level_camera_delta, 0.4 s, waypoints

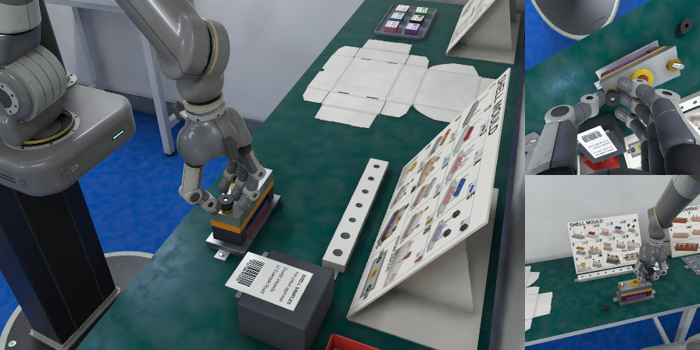R -91 553 654, 6 100 5, 80 -8 59, 22, tips 0 -23 176, 30 16 177, 0 22 179, -30 16 176. Camera 670, -3 61 79, 100 5 0

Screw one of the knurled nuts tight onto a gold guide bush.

R501501501500582500485t500503499i500502501m500494498r500502501
